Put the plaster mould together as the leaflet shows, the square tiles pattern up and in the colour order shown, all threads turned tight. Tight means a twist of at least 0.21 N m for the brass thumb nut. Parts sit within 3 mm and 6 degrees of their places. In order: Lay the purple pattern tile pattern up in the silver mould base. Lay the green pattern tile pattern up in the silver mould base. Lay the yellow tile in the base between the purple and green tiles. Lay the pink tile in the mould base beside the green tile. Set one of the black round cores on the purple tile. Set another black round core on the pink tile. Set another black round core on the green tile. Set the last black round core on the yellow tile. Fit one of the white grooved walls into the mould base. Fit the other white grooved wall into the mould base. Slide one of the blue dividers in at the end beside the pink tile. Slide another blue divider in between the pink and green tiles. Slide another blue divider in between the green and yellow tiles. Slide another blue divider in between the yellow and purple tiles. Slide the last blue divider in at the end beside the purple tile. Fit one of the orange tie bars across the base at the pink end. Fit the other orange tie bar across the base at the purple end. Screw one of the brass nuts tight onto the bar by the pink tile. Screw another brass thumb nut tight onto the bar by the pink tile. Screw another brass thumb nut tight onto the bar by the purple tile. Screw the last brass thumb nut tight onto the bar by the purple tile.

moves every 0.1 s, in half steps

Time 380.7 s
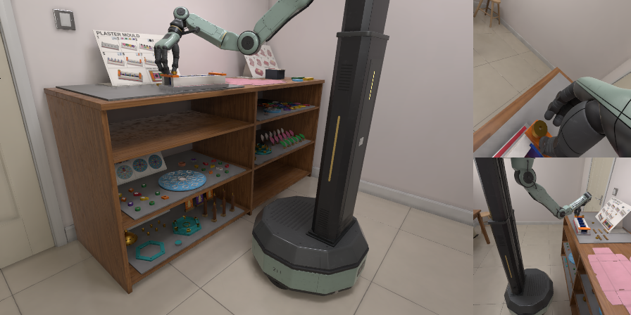C520 R424516573501600500449500414031t517530648i531580650m508580650r486548580e513485586

R545500466i500501500m500501500
R554502483
R544502505t507508500
R526500527t502504500
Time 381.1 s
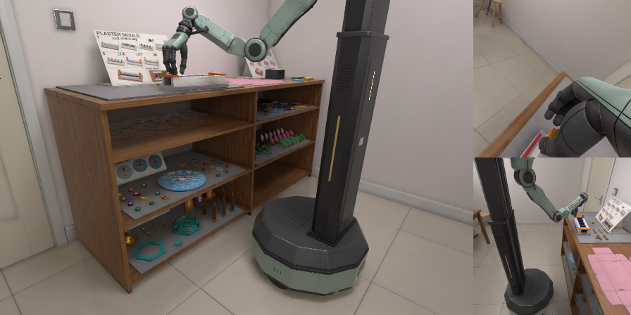C520 R434516571500600500449500414031t520531649i531581650m508581650r486548580e521492583

R498500543t500501500
R473502546
R452502539t499499500
R446504521m499489498
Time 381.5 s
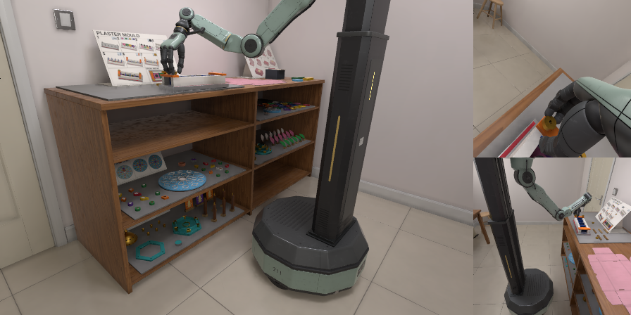C520 R427515578501600499450500413035t520531649i532587651m508583650r486548580e517488587

R455502501i498494499m500492498
R474500478i498493499m500499500
R502498457
R527498454i501500500
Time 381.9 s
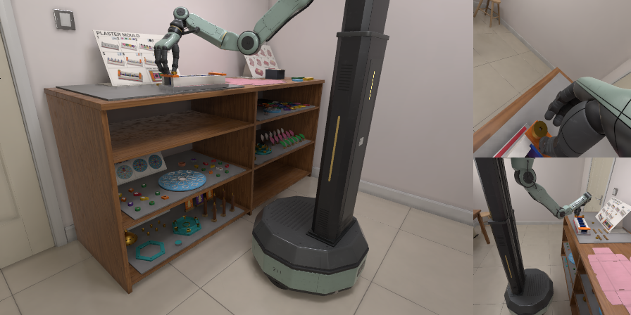C520 R424516573501600500449500414032t517529649i530580650m508580650r486548580e514485586

R546500469i501501500m500501500
R556500484t506505500
R544500505t507509499
R524500526t503504499
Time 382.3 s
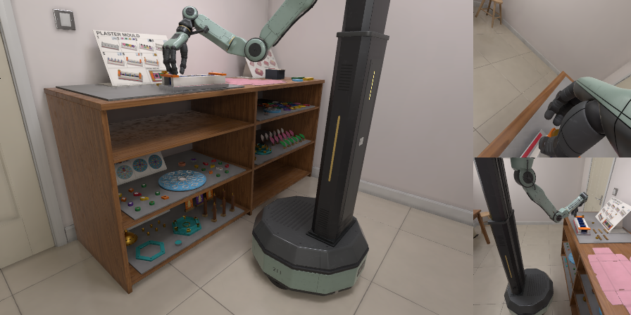C520 R434515571500600500449500414030t520532649i531581650m508581650r486548580e521492583

R498500543t500501500
R473502546t499499500
R452502539
R446504521m499489498
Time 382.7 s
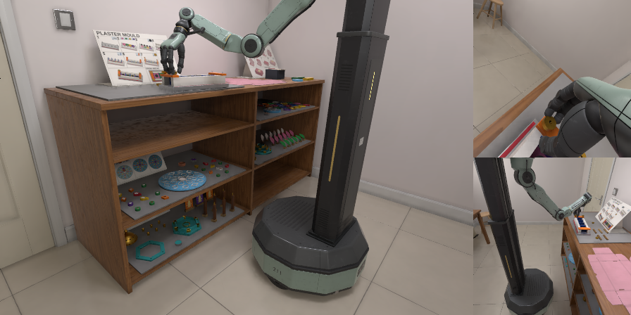C520 R427515578501600499450500413035t520532648i533587651m508583650r486548580e517488587

R455502501i498495499m500492498
R474502478i498493499m500499500
R501498459
R527498454i500499500
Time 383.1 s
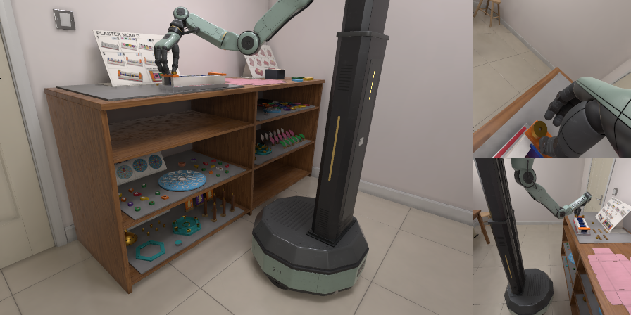C520 R424516573501600500449500414031t517530648i531580650m508580650r486548580e513485586

R547500467i500501500m500501500
R556500484
R544500505t507508500
R526500527
